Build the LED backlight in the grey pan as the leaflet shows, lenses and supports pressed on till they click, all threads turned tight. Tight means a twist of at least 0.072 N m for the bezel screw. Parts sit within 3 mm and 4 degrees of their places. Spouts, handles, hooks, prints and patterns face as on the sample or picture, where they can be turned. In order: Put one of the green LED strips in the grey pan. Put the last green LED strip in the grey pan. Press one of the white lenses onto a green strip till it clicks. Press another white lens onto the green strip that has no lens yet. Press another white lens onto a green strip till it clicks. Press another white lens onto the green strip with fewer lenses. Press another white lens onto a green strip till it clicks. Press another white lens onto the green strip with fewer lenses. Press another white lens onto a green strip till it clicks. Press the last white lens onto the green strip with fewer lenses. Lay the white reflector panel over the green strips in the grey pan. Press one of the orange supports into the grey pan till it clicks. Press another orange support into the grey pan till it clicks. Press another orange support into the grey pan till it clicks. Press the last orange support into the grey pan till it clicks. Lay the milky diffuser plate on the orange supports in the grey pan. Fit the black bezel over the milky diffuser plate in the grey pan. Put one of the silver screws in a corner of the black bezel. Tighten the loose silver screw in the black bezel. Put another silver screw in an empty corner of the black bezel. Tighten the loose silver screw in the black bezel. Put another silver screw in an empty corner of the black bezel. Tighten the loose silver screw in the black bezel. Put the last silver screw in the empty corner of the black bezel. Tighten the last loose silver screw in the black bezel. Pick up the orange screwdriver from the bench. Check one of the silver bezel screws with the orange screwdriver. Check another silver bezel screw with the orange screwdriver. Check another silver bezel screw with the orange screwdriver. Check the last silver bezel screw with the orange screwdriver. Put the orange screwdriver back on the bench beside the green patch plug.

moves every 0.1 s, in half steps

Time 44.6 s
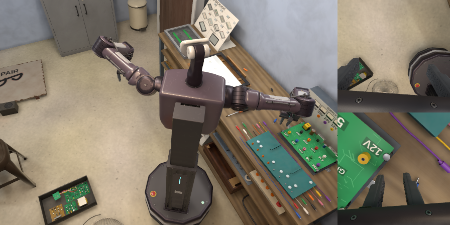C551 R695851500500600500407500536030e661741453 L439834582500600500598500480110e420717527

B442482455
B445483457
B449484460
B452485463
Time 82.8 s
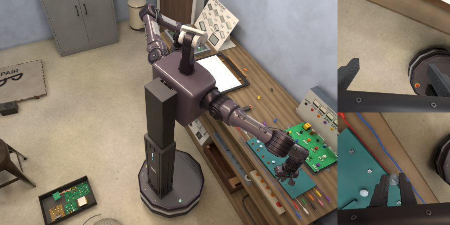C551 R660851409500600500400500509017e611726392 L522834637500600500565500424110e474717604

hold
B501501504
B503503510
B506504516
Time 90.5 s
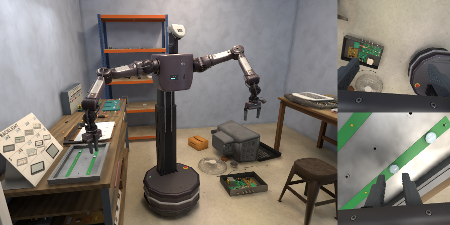C517 R385653545500600500551500586027e393548610 L652634630500600500408500460110e633517686

R503492500500498500500
R500498503
hold
hold
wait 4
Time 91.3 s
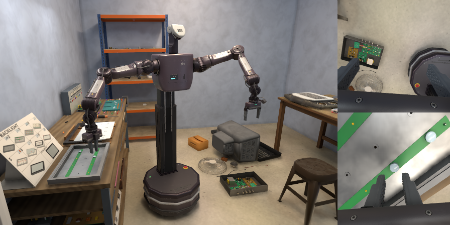C517 R386653545500600500550500586027e393548610 L652634630500600500408500460110e633517686

B499500498
B498499494
B495497487
R499498504 B492496480
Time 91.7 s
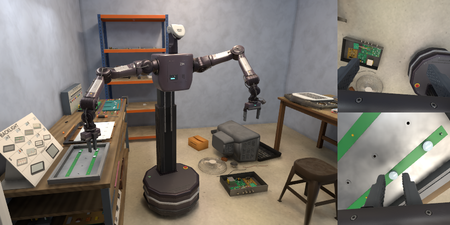C517 R381652549499600500553500585027e391548613 L649635627500600500407500462110e633517684

B489495473
B487493466
B484492460
B482491455
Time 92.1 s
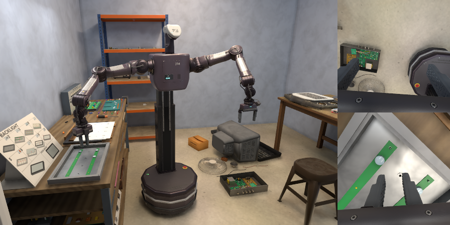C517 R361653568499600500562500579027e380548629 L636634616500600500404500473110e627517675

B480491449
B478490443
B476489438
B474488434
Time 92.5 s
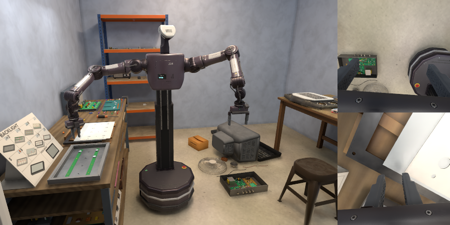C517 R335653603500600500575500566027e364548658 L614634601500600500400500490110e616517662

B472488431
B471487427
B470486423
B469486421
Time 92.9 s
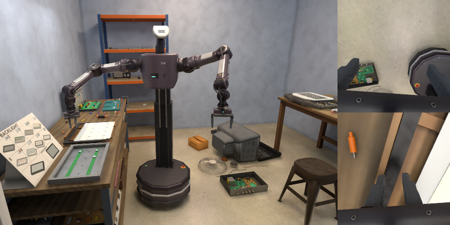C517 R310653654500600500588500548027e352548700 L581634588500600500401500514110e598517647

B468486420
B467486418
B467486417
B467486417
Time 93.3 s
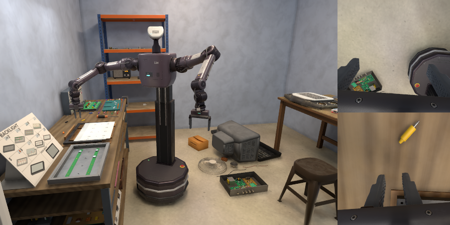C517 R298653715500600500597500524027e350548748 L544634583500600500407500538110e575517636

B467486417
B467486418
B468486420
B470486423
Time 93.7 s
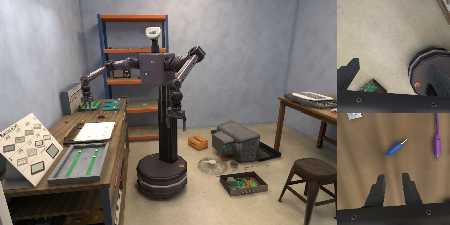C517 R301653776500600500600500499027e360548796 L506634587500600500420500560110e549517631

R504496501500500500500 B471487425
B472487428
B473488432
B475489436
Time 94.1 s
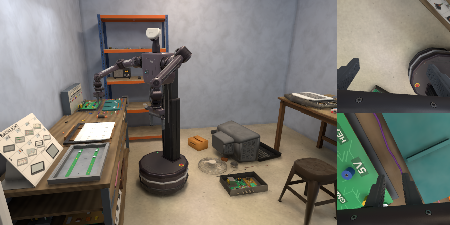C517 R316653827500600500597500477027e378548835 L475634598500600500435500576110e526517631

R504498501 B476489441
B479490446
R503498500 B481491451
B483492457
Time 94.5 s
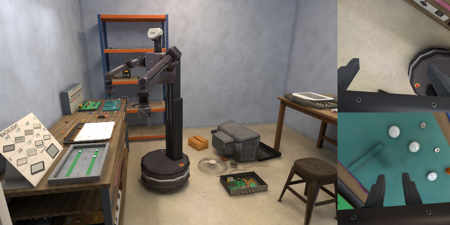C517 R334653863500600500592500462027e398548861 L454634611500600500448500585110e509517636

B486493463
B489494470
B491495476
B493497483
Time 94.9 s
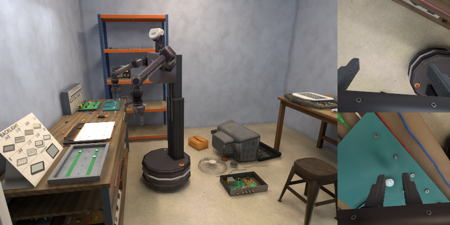C517 R346653881500600500589500454027e411548875 L444634619500600500455500590110e499517639

B496498490
hold
hold
hold
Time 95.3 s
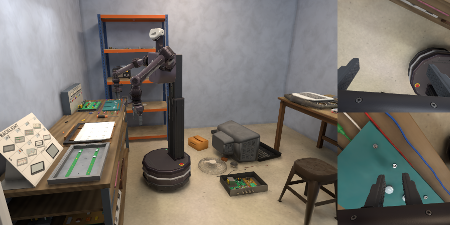C517 R348653883500600500588500453027e413548877 L443634620500600500456500590110e498517640

hold
hold
R501498498
R486498485500494500500
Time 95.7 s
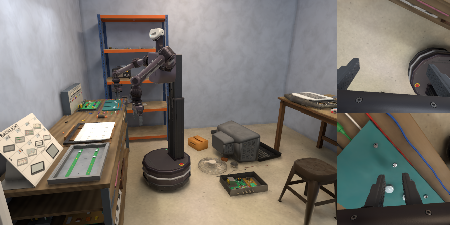C517 R347653882500600500589500454027e413548877 L443634620500600500456500590110e498517640

R472500470500488500500
R470504466500486500500
R474506471500488500500
R487504484
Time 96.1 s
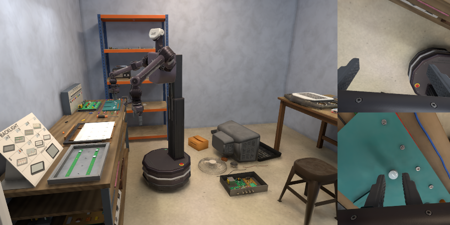C517 R340654876500600500592500462027e409556873 L442634620500600500456500590110e498517640

hold
hold
hold
hold
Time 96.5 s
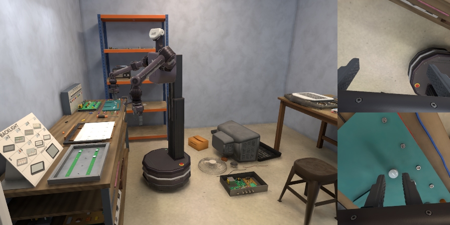C517 R341654876500600500592500462027e409556872 L443634620500600500456500590110e498517640

R501514498
R500528497
R501530498499498502500
R503524500
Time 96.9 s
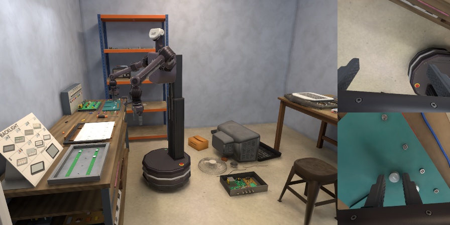C517 R340660876500600500593500462027e408559871 L443634620500600500456500590110e498517640

R504514501
hold
hold
R501496498500500500481
